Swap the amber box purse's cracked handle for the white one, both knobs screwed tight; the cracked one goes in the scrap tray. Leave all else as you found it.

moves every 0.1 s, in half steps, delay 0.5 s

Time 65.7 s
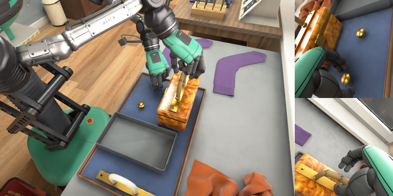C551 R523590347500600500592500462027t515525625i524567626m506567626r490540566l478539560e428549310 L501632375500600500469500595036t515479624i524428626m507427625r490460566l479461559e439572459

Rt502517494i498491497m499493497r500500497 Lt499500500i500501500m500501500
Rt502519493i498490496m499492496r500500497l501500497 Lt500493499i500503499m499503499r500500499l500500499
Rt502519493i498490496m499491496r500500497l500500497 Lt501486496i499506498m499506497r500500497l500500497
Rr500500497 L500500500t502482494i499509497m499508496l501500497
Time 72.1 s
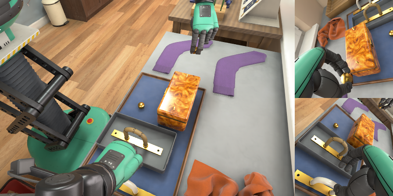C551 R478606278500600500538500593035t515522624i524571625m506572625r490540566l479539559e390556262 L536593380500600500506500600016t515469624i524438625m506436625r490458556l478459551e462544428

R500502500
R500514500
R498530502
R498538502
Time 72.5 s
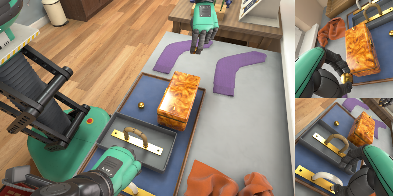C551 R478606278500600500538500593035t515522624i524571625m506572625r490540566l479539559e390556262 L536593380500600500506500600016t515469624i524438625m506436625r490458556l478459551e462544428

R498536500t500502500i499498500m500498500
R500522500t500507500i499492500m500493500 Lt502483495i498510497m500507498r500499499
R498512502t500511500i500488500m500489500
Rt500511500i500488500m500489500
R498502500t500509500i500494500m500495500
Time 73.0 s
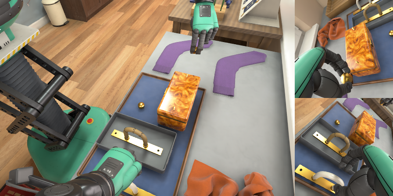C551 R478610278500600500538500593035t515522624i524571625m506572625r490540566l479539559e390558263 L536593380500600500506500600016t515469624i524438625m506436625r490458556l478459551e462544428

R500502498t500503500i500497500m500496500 Lt502485495i498509497
R500504500t500503499i499497499m500499499 Lt502486496m500506497
Rt501507497i499494498m500496498r500500497l500501498 Lt502487496i499508497
Rt501513495i498492497m500495497l501500497 Lm500506498
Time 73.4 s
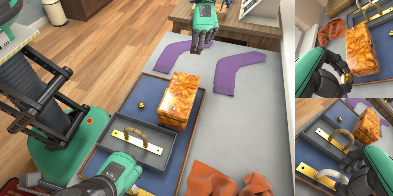C551 R478614279500600500538500593017t515530624i524562626m506563625r490540566l479539559e390559263 L536593380500600500506500600017t515468624i523438625m506436625r490457556l478459551e462544428

Rr500500497l501500497 Lt502485495i499509497
Rt501513496i499492497m499494498r500500497l501501498 Lt502483495i498510497m500507498
Rr500500497l501500498 Lm500508497
R500490500r500500497l500500498
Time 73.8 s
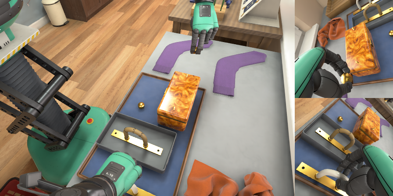C551 R478614279500600500538500593011t515533624i524558626m506559625r490540565l479539559e390559263 L536593380500600500506500600017t515469624i523438625m506436625r490457556l478459551e462544428

R500468498m500495498r500500497l500500498 Lt502484495m500507497
R502436498 Lt501485495i499509497
R500408500r500501497l500501498 Lt501486496m500506498
R500392502e503462483 Li499508498
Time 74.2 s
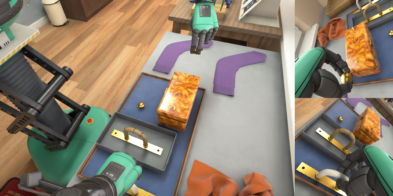C551 R478614279500600500538500593009t515534624i524558625m506558624r490540562l479540556e390559263 L536593380500600500506500600017t515468624i523438625m506436625r490457556l478459551e462544428

R500386502e506458485 Lt501487496
R508392511502506502500r499501499l500501499e511464490 Lm500505498
R521408531502520502500e512474496 Lt501489496i499507497
R537436557500538502500 Lt501490497i499506498m500504498
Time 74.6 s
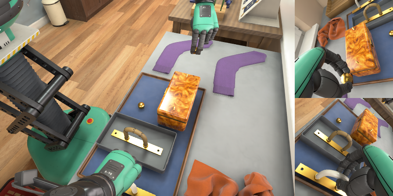C551 R478604278500600500538500593009t515534624i524558625m506558625r491541558l479540553e390556262 L536593380500600500506500600017t515469624i523438625m506436625r490457556l478459551e462544428

R551468579500552500500
R557492592500560500500 Lt502485496i498508498m500506498
R560502596500562498500 Lt502483495i498510497m500508498
R562502597500562498500 Lt502482494m500508497
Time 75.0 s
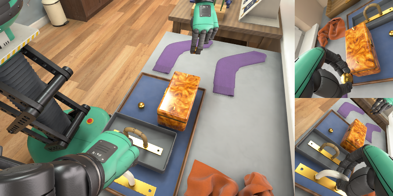C551 R480583281500600500543500590009t515534624i524557625m506558625r490542556l478541551e391549259 L536593380500600500506500600017t515469624i524438625m506436625r490457556l478459551e462544428

R562502597502562498500 Lt502483495
R562500597500564498500 Lt502484495i499509497m500507497
R562502597500564498500 Lt502485496
R562500597500564498500 Lt502486496m500506498
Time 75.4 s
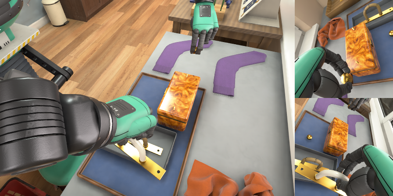C551 R489580295499600500570501571009t515534624i524557625m506558625r490542556l478542551e396549262 L536593380500600500506500600017t515469624i523438625m506435625r490457556l478459551e462544428

R560502598500564498500t503514496r500501499e574492583 Li498508497
R560502594498562498500e574486595 Lt502487496i498507498m500505498
R557502590498560498500e570482606 Lt502488496
R552504583498556498500e562482611 Li499507498
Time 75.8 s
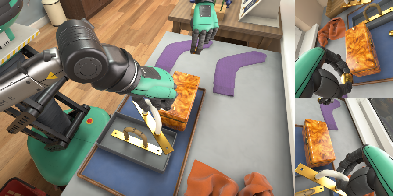C551 R501580314499600500594501535009t515534624i524557625m506558625r490542556l478542551e407550271 L536593380500600500506500600017t515469624i524438625m507436625r490457556l478459551e462544428

R546506574498548498500e550480609
R535514555498538500500e533484594 Lt502484495i499509497m499507497
R522526533498524500500 Lt502483495i499510497m499508497
R508528513 Lt502482494
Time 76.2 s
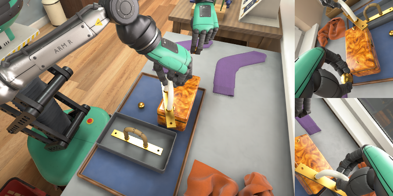C551 R514581332499600501600501493009t515534624i524558625m506558625r490543556l478542551e422548289 L536593380500600500506500600017t515469624i523438625m507436625r490457556l478459551e462543428

hold
R500504500500500498500
hold
hold
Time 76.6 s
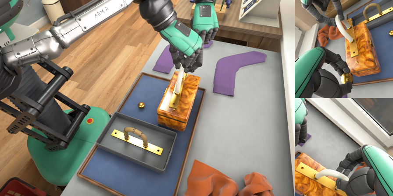C551 R522582346499600501593501463009t515534624i524558625m506558625r490543556l478542551e429545308 L536593380500600500506500600017t515469624i523438625m506436625r490457556l478459551e462543428

R500500502498500500500 Lt503483495
R500502502
R500502502496500499500
Lt502484495
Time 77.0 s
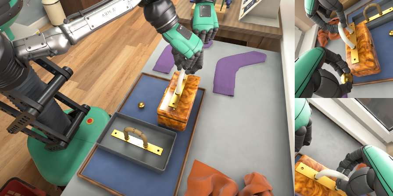C551 R523586347500600500592500461009t515534624i524558625m506558625r490543556l478542551e429546309 L536593380500600500506500600016t515468624i524438625m506436625r490457556l478459551e462543428

R500500502 Lt502486496i498509497m500506498
Lt501487496
Li498508497m500505498
Lt501488496
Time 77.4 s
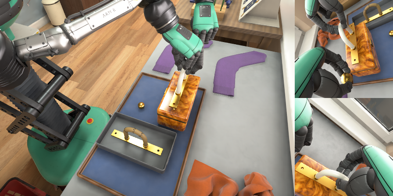C551 R523586347500600498592499461009t515534624i524558625m506558625r490543556l478542551e429546310 L536593380500600500506500600017t515469624i524438625m506436625r490457556l478459551e462543428

hold
Lt502485496m500506498
R500498500498500500500e502490502 Lt503483495i498509497m500507498
R500502500e502488500 Lt503482495i498510497
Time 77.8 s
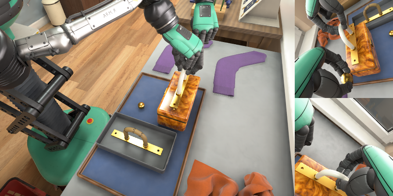C551 R524586347500600498592499461009t515534624i524558625m506558625r490543556l478542551e429546310 L536593380500600500506500600017t515469624i524438625m506436625r490457556l478459551e462543428

R500504500e502488498 Lm500508497
R498508498e502496498 Lt502483495i499510497m500507497
R500506498e502498498 Lt501485495i499509497m500506497
R500504498 Lt501488496i499508497m500505498
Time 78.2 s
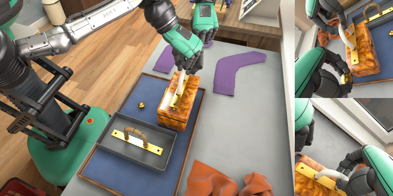C551 R524587347500600497592499461009t515534624i524558625m506558625r490543556l478542551e429545310 L536593380500600500506500600017t515469624i523438625m507436625r490457556l478459551e462543428

Lt501490497i499507498m500504499
R498498500
Lt502485496i498508498m500506498
Li498509497
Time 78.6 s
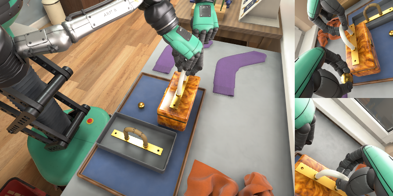C551 R524588347500600497592499461009t515534624i524558625m506558625r490543556l478542551e430544310 L536593380500600500506500600017t515469624i523438625m507436625r490457556l478459551e462543428

R500500500 Lt502487496i498508497
R500504500 Lt502488497i499507498
R500508500502500502500 Lt502490497m499505498
R498510500
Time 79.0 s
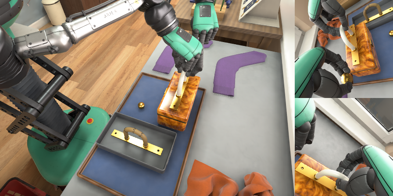C551 R523588347500600497592499461009t515534624i524558625m506558625r490543556l478542551e430544309 L536593380500600500506500600017t515469624i524438625m507435626r490457556l478459551e462543428

R498510500 Lt501490497
R498508500
R500506500t501510497i499494499m500496499 Lt501488496
R500502500500498500500t500504499i499498499m500499499 Lt501487496i499508497m500505498
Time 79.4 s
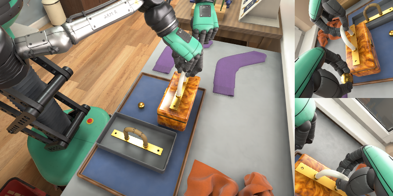C551 R524589347500600497592499461009t515534624i524558625m506558625r490543556l478542551e430544310 L536593380500600500506500600017t515469624i523438625m507436625r490457556l478459551e462543428

R500500500500496500500t500499500i500500499m500501500 Lt501486496m500506498
Rt500499500i500501500 Lt502484495i499509497m500507497
Rt500498500i500502500m500502500 Lt502483495i498510497m500508497
R498498500t500498500i500503500m500503500 Lt502482494
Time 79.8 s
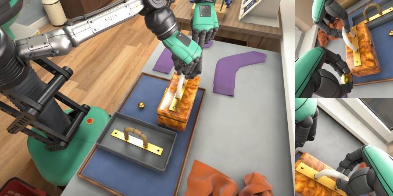C551 R523591347499600498592500461010t515534624i524558626m506559625r490543556l478542551e430545310 L536593380500600500506500600017t515469624i523438625m506436625r490457556l478459551e462543428

Rt500495500i500507500m500506500r500499501l500499501
Rt500491500i500511500m500510500r500497503l500499504
Rt500493500r500498506l500499503 Lt502483495
Rr500499504l501499506
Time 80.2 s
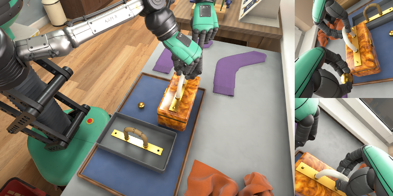C551 R524591347499600498593500462013t515531624i524560626m506560625r490543556l478542551e429545310 L536593380500600500506500600017t515469624i524438625m506436625r490457556l478459551e462543428

Rr500500503l501499504
R500492500t500498500i500502500m500502500r500500502l501499504
R498470500t500496500i500503500m500503500r500500502 Lt502485496i499509497m500506498
R486450500500496500500r500500502 Lt502486496i499508497
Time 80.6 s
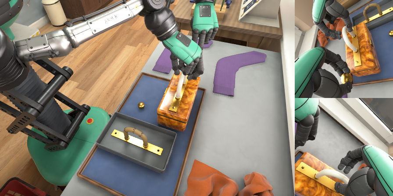C551 R523591347500600498593500462032t515523624i524571625m506570625r490540560l478540555e429546309 L536593380500600500506500600017t515469624i523438625m506436625r490457556l478459551e462543428

R452456502500486500500r500500502 Lt502487496
R417478501502476500500r500500502 Lt502488497i499507498m500505499
R397498500502470500500e458528401 Lt502489497
R392508499502468502500e453526408 Lm500505498
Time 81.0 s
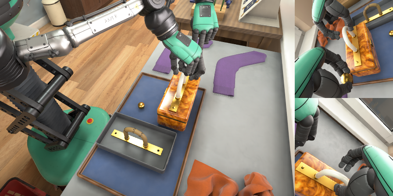C551 R523588347500600498593500462038t515520624i524573625m506573625r490540563l479539559e430545309 L536593380500600500506500600017t515469624i523438625m506436625r490457556l478459551e462544428

R393524501503468504500e449526421 Lt501490497i499506498
R403540503503470504500e447530434 Lt501491497m500503498
R426566504502478502500 Lt501492498i499505499m500503499
R450588502502486502500 Lt501490498m500504499
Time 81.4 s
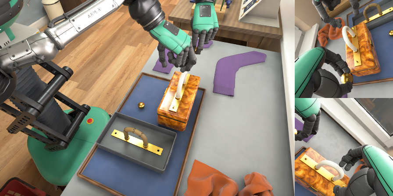C551 R510583347501600498597499475040t515519624i524574625m506574625r490540565l479539559e425547295 L536593380500600500506500600017t515469624i524438625m506436626r490457556l478459551e462544428

R474600500500492502500 Lt501485496i498508498m500506498
R490600500500496502500 Lt501484495i498509497m500507497
R498592500e487530508 Lt501488496i499508497m500505498
R498580500e491524508 Lt501491498i499506498m500504499
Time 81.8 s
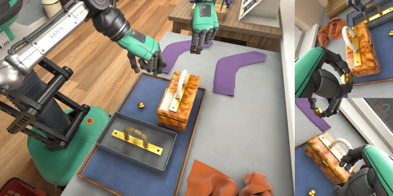C551 R490593348501600500600499495040t515519624i524574625m506574625r490540565l479539559e415553281 L536593380500600500506500600018t515469624i524438625m506435625r490457556l478459551e462543428

R498562500 Lt501492498i499505498m500503499
R498550502 Lm500504499
R500528502
R500510500 Lt502491497
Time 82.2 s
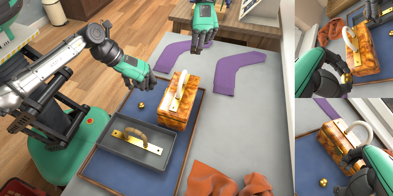C551 R488612347500600500600500498040t515519624i524574625m506574625r490540566l479539559e410561281 L536593380500600500506500600017t515469624i524438625m507436625r490457556l478459551e462543428

Lt502490497m500504498
hold
Lt502485496i499508498m500506498
R498512500 Lt502482494i498510497m500508497
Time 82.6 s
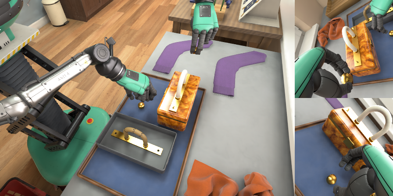C551 R488621348500600500600500498040t515519624i524574625m506574625r490540566l479539559e409565283 L536593380500600500506500600018t515469624i523438625m507435626r490457556l478459551e462544428

R498532502t500501500
R499544504t500502500i499499500
R500542502t501508499i499496500m500497500r500501499l500500499 Lt502484495
R500530502t500502500i500497500m500498500r500500501l500500501
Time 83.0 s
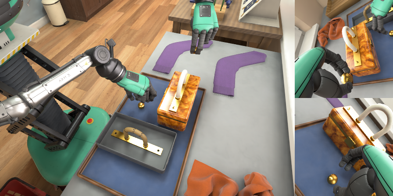C551 R488621348500600500600500498040t515519624i524574625m506574625r490540566l479539559e409565282 L536593380500600500506500600017t515469624i524438625m507436625r490457556l478459551e462543428

R500516500t500506500i500493500m500493500r500500501l500500501
R500504502t500502500i500495500m500491500
R498502500t500503500i500495500m500496500 Lt501485495i499509497m499507497
R498502500t500503500i500495500m500496500
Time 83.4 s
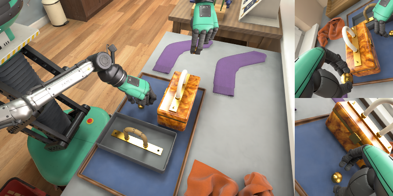C551 R488629348500600500600500498034t515524624i523572625m506572625r490540565l479539559e408567284 L536593380500600500506500600017t515469624i523438625m507436625r490457556l478459551e462543428

Rm500497500 Lt501486496
Rt500503500 Lt502485495
R500500500t500501500m500499500l500500499
Rt501509498i499496499m500496499r500500498l500500498
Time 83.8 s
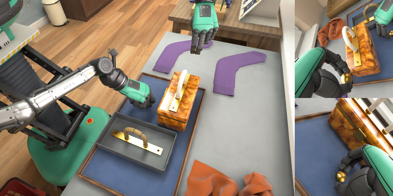C551 R488630348500600500600500498025t515526624i524566625m506565625r490540566l479539560e408568285 L536593380500600500506500600017t515469624i523438625m507436625r490457556l478459551e462543428

R500494500t501516495i499492497m499493497r500500497l501500497 L500500498500498500500t502483495i498509497m500508497
R500472500t501518494i499491497m499492496r500500497 L497502494500490500500i498510497
R500442500t501515496m500492497r500500497l501501497e508476487 L494504489500480500500t502482494
R500412500t501513496i499493498r500500497e513464482 L492504485500470500500
R502394500r500500497l500500498e515458481 L491506481500464500500t502484495i499509497
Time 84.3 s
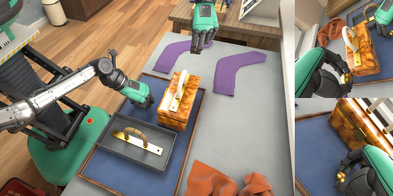C551 R488631348500600500600500498020t515528624i524563625m506564625r490540566l478539560e408568285 L536593380500600500506500600017t515469624i524438625m506436625r490457556l478459551e462543428

R509388491t501515496i499492498r500500497l500500498e518458483 L491508479500462500500
R523394478500502500500t501518494i498491497m499491496l500500498e518458485 L490508477500462500500t502485495m500507497
R547426454500506500500t501520494i498490497m499490496r500501497l500501498e515464490 L491510479500462498500t502486496m500506498
R568458434500508502500t501519494l500501498 L491510479500464498500i498508498
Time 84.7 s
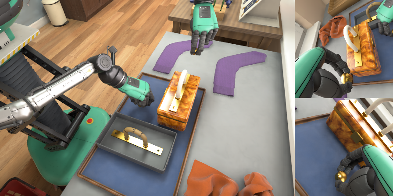C551 R488621348500600500600500498017t515530624i524561625m507563625r490540562l479540556e409565283 L535594378500600500494500600017t515469624i523438625m506436625r490457556l478459551e461548433

R582486430500508502500t501516495i499492497m500492496l500501498 L488508478498464500500
R584496440500506500500t501513496i499493498m500493497r499501499 L490508477498462500500
R578498455t501514496l500501499 L491508479498462500500t501487496i499508497m500506498e494508515
R566502467t501517495i499492497m499492497r500501499 L491508481500464500500t501488496i499507497m500505498
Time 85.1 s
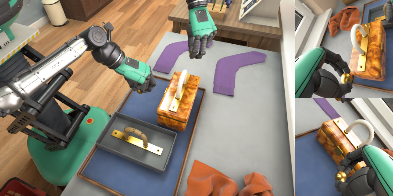C551 R491603345501600500600499497017t515530624i524561625m506563625r490540559l479540553e412557280 L534595374500600501471499596017t515469624i524438625m506436625r490457556l478459551e458554440

R547510480i499491497m499491497r500502499 L491506483500466500500t501489497
R529516489 L491506481500470500500
R512512496 L491508483500474500500t502484495i499509497m500507497
L494514487500478500500t502482494m500508497
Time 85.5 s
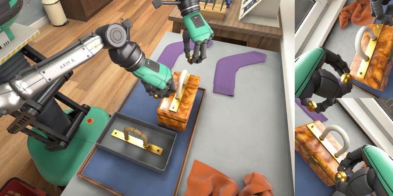C551 R509600332499600500600501492017t515530624i524561625m506563625r490541557l478541551e416554283 L532598369500600500445500583017t515469624i523438626m506436625r490457556l478459551e456557444

Rt501510498i499495499m500495498 L497520494
R498500500t501509498 L498524498500494500500i498509497
Ri499496499 L498518500
Rt500508498m501496499
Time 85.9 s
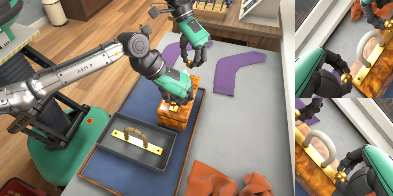C551 R516602329499600500600501492016t515530624i524561625m506562625r490543556l478542551e418553286 L530599366500600500428500570017t515469624i523438625m507436625r490457556l478459551e455558444

R500498500t500506498i499497499m501497499
Ri499498499r500500501l501500501
Rt500504499m500498499r500499502l501499502 L500498500
R500500500t500506499m500497499 L500500498
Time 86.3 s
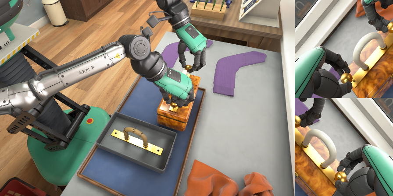C551 R516602329500600500600500492017t515529624i524561625m506562625r490543556l478542551e418554286 L530604365500600500424500565017t515469624i524438625m507436625r490457556l478459551e455560443

R500502500t501510498i499496499m499495498 L497504496
R500504500t501512497i499495499m499494498r500501499l500500499 L497506496
Rm500494497l500501499 L498506498
R500504500t501510497r500501498l500501499 L500504500
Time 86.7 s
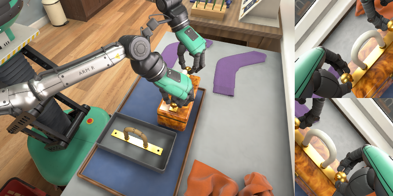C551 R516602329500600500600500492018t515529624i524561625m507563626r490543556l478542551e418554286 L530604365500600500424500565017t515469624i523438625m507436625r490457556l478459551e455560443

R500506500t501509498m500495498 L500504500
R500506500l500500499 L500504500
R500504500t500508498 L498506500
R498504500i499496499
